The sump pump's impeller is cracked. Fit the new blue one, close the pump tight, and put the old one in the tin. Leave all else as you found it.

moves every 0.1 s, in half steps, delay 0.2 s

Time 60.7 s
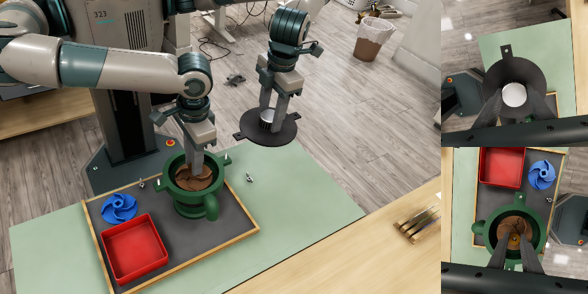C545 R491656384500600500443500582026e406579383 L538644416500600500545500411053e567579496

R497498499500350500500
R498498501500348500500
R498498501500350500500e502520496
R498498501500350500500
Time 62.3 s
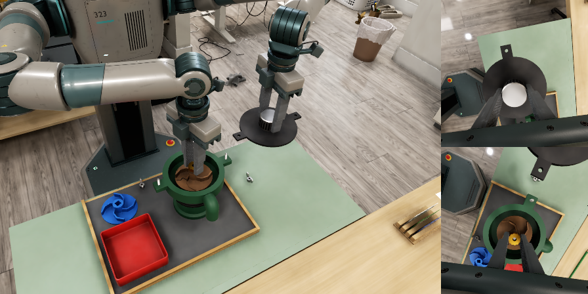C545 R490656384500600500571500429026e405593379 L539644416500600500545500411053e567579497

R498498501500350500500
R498498501500350500500
R498498501500350500500
R498498501500352500500
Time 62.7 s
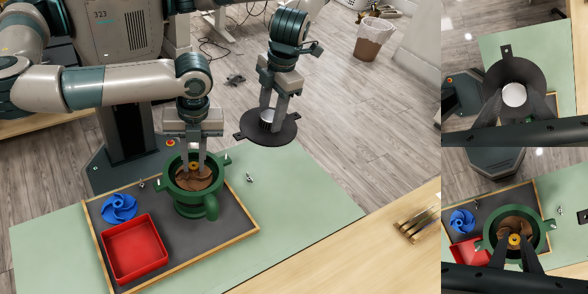C545 R491656384500600500598500518026e406595379 L539644416500600500545500411053e567579497

R497498502500350500500
R497498502500352500500
R497498502500384500500
R497498502500432500500
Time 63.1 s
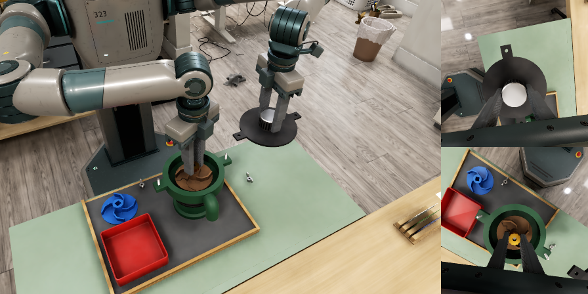C545 R491656384500600500551500586026e406597379 L539644416500600500545500411053e567579497

hold
hold
hold
hold
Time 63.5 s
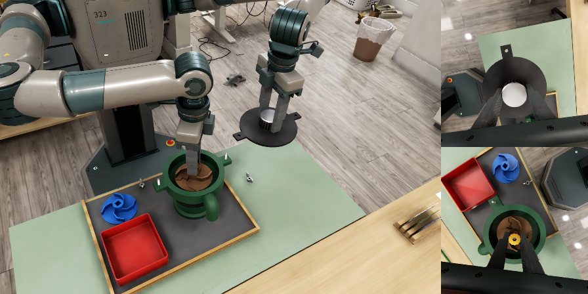C545 R491656384500600500513500599026e406598379 L539644416500600500545500411053e567579497

R498498501500500500510
R498498501500500500509
hold
hold
R496498500500512500500
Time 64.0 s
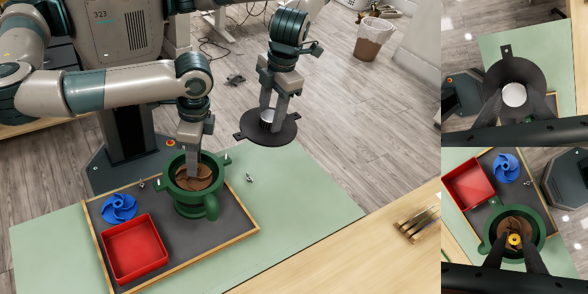C545 R491656384500600500513500599035e406598379 L539644416500600500545500411053e567579497

R497498502500554500500
R497498502500598500500e501492502
R497498502500628500500
R498498501500640500500
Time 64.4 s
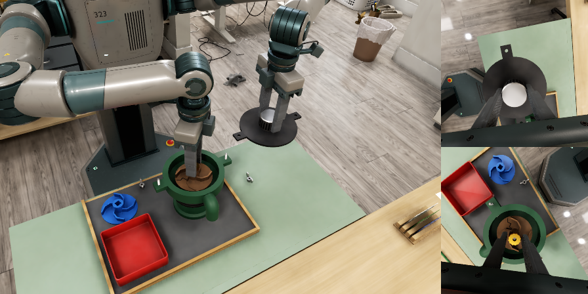C545 R491656384500600500528500596035e406598379 L539644416500600500545500411053e567579497

R497498499500642500500
R497500499500644500500
R497498502500644500500
R497498502500644500500
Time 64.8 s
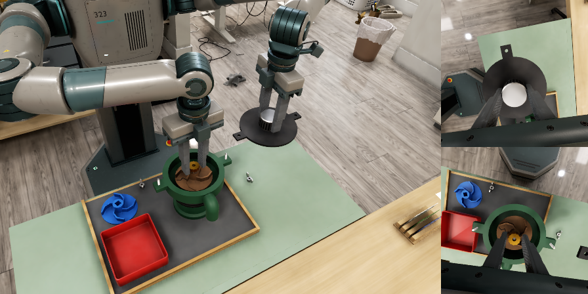C545 R491656384499600500588500548035e406596379 L539644416500600500545500411053e567579497

R497498502499644498500e498488501
R498498501499644498500
R498498501499644498500
R498498501500644500500
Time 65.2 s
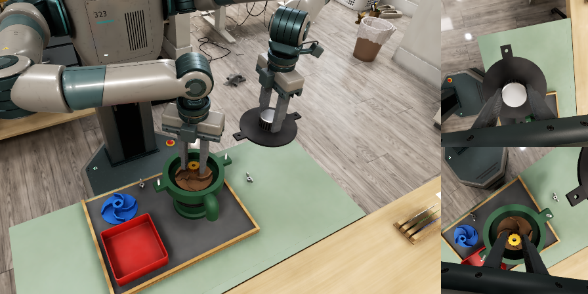C545 R491657384500600500595500467035e406595379 L539644416500600500545500411053e567579497

R497500502500644500500
R498498501500644500500
R497498502500644500500
R496498500500646500500e502484503
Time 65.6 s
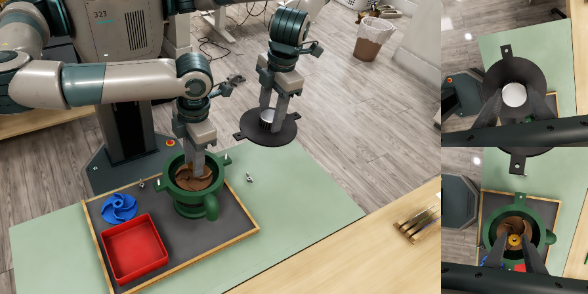C545 R491657384500600500549500413035e406592379 L539644416500600500545500411053e567579497

R496498500499646498500
R497498499499644498500
R498498501500644500500
R498498501500644500500
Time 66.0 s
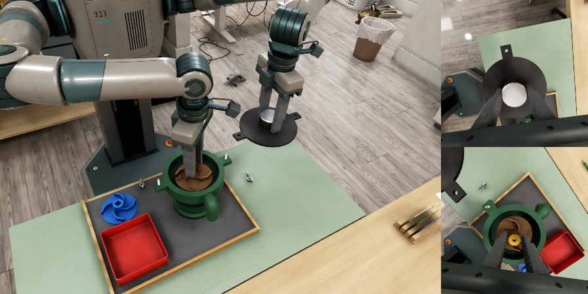C545 R491657384500600500459500409035e405590380 L539644416500600500545500411053e567578497

R498498501500644500500
R497498502500630500500
R497498502500590500500
R498498501500546500482
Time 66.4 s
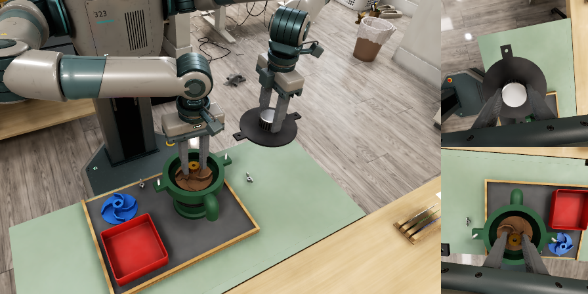C545 R491657384500600500409500459035e405587380 L539644416500600500545500411053e567579496

R497498499
hold
hold
R498498501500486500500
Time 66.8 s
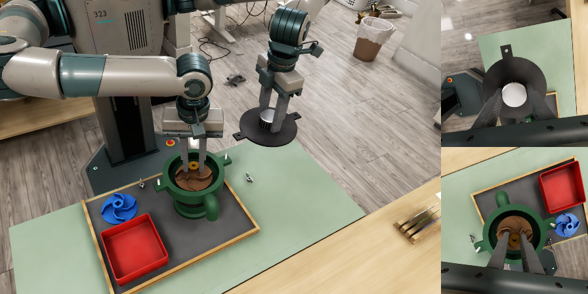C545 R490657384500600500400500497026e405586381 L538644416500600500545500411053e567579496

R498498501499446498500
R498498501499402498500e502508499
R498498501500372500500
R498496501500360500500
R498496501500356500500
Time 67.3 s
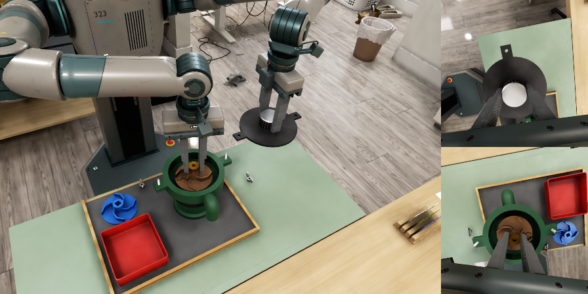C545 R490657384500600500404500473026e405586380 L539644416500600500545500411053e567579496

R498496501499356498500
R498496501499356498500
R498496501500356500500
R498496501500356500500
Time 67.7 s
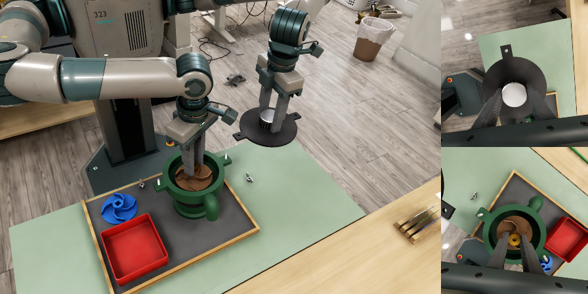C545 R490657384500600500453500412026e405589380 L539644416500600500545500411053e567579497

R498496501502356499500
R498496501502356499500
R498496501502356499500
R498496501502356499500
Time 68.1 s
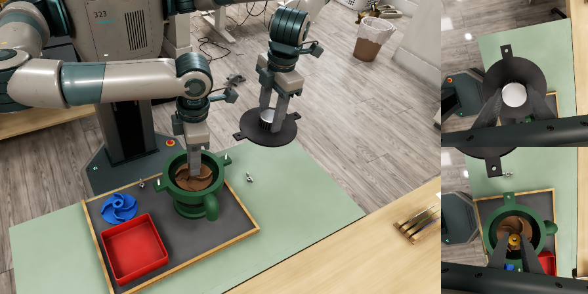C545 R490657384500600500533500406026e405592379 L539644416500600500545500411053e567579497

R498496501500354500500
R498496501500354500500e507512500
R498496501500356500500
R498496501500356500500
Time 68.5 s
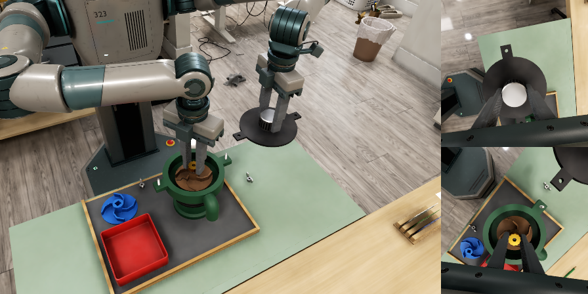C545 R490657384500600500592500461026e406595379 L539644416500600500545500411053e567579497

R498496501500356500500
R498496501500356500500
R498496501500356500500
R498496501500356500500
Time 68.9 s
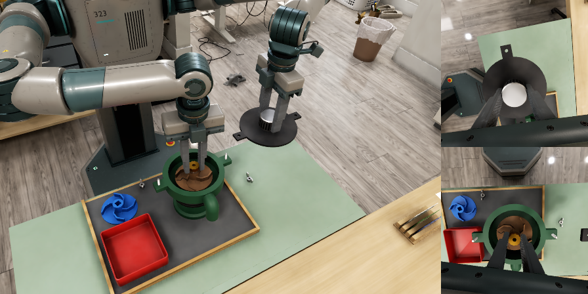C545 R491657384500600500591500542026e406596379 L539644416500600500545500411053e567578497

R498496501500368500500
R498496501500410500500
hold
R498496501500484500500
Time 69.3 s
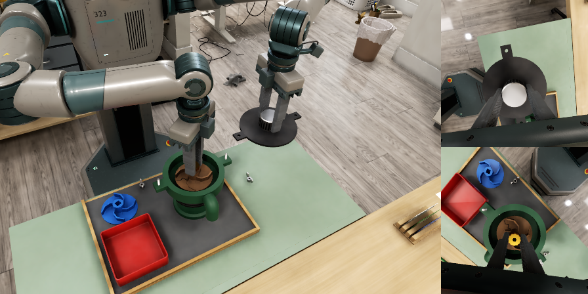C545 R491656384500600500532500595026e406598379 L539644416500600500545500411053e567578497

hold
hold
R498496501500500500510
R498496501500502500509
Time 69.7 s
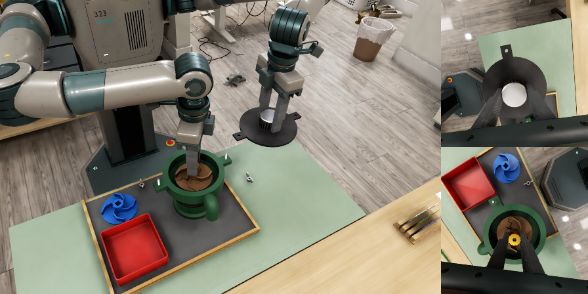C545 R491656384500600500512500599026e406598379 L539644416500600500545500411053e567578497

hold
hold
hold
R496500500500532500500
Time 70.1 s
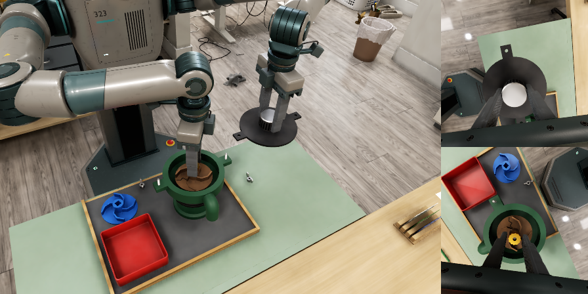C545 R491656384500600500513500599035e406598379 L539644416500600500545500411053e567578497

R497500502500578500500e501492502
R497498502500616500500
R497496502500636500500
R497496502500642500500
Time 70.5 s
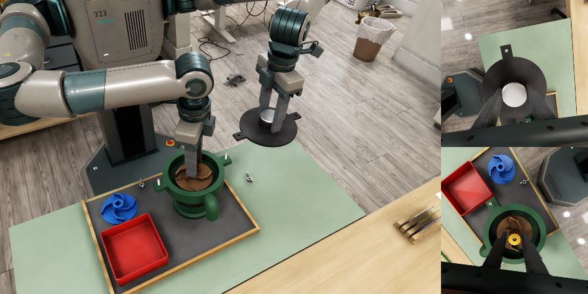C545 R491656384500600500528500596035e406598379 L539645416500600500545500411053e567578497

R496498500500644500500
R497498499500644500500
R498498501500644500500
R498498501500644500500
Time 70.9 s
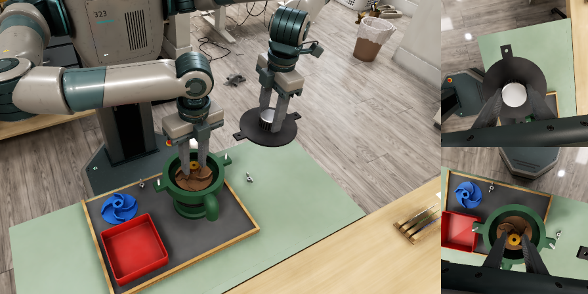C545 R491656384500600500588500547035e406596379 L539644416500600500545500411053e567579497

R497498502500644500500
R497498502499644498500
R497496502499644498500e501486502
R498496501499644498500
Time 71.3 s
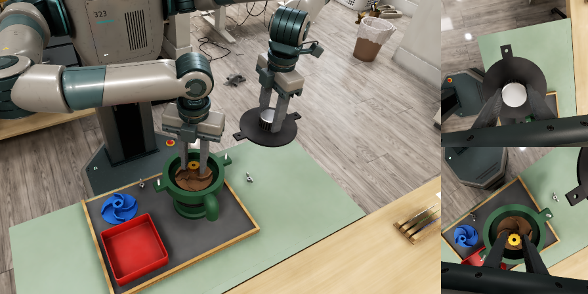C545 R491656384499600501594501467035e406595379 L539644416500600500545500411053e567579497

R498496501500644500500
R498498501500644500500
R498498501500644500500
R496498500500644500500e500480504
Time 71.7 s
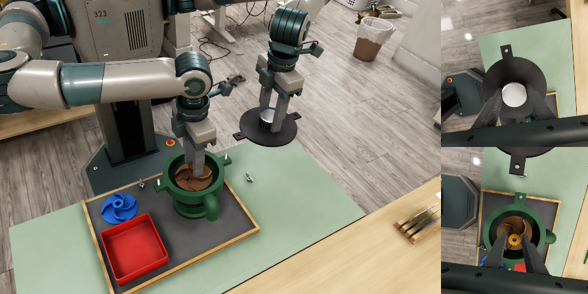C545 R491656384500600500540500408035e405592379 L539644416500600500545500411053e567578496

R496498500500644500500
R497496502500644500500
R498498501500644500500
R498496501499644498500
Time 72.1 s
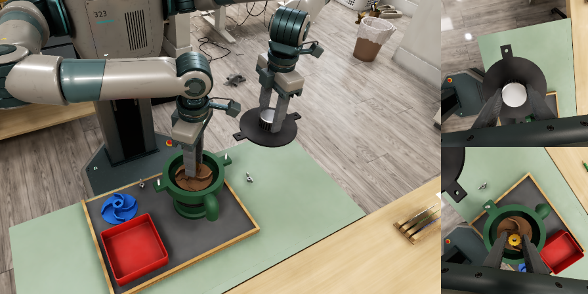C545 R491656384500600500469500405035e405589380 L539645416500600500545500411053e567579496

R498498501500644500500
R496498500500612500500
R497498499500568500482
hold
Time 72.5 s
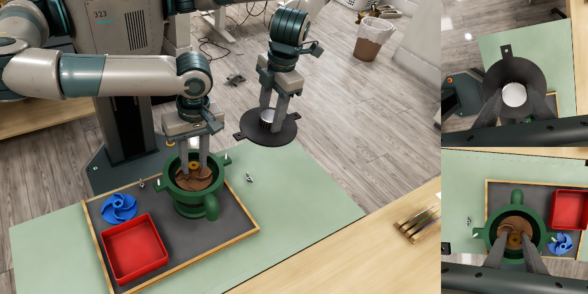C545 R491656384500600500409500458035e405586380 L539644416500600500545500411053e567579497

hold
hold
R498498501500498500500
R498498501500466500500
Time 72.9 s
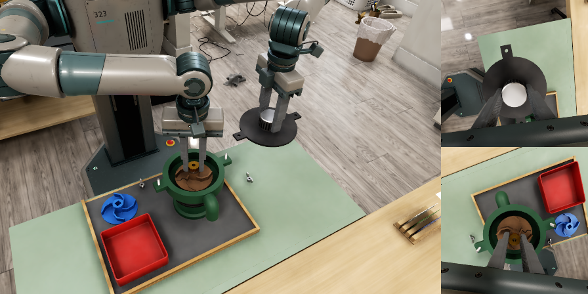C545 R491656384500600500400500497026e405585381 L539644416500600500545500411053e567579497

R498498501500422500500
R497498502500384500500
R497498502500364500500
R497498502500358500500
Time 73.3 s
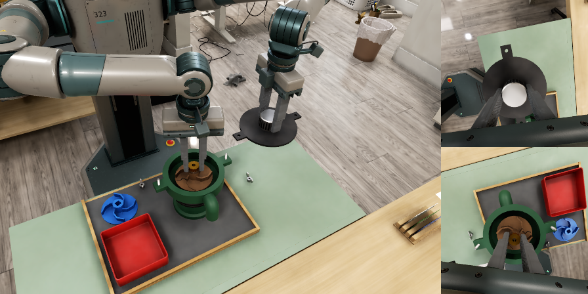C545 R491656384500600500402500481026e405586381 L539644416500600500545500411053e567579496

R497498502500356500500
R497496502500356500500
R497496502500356500500
R497496502500356500500
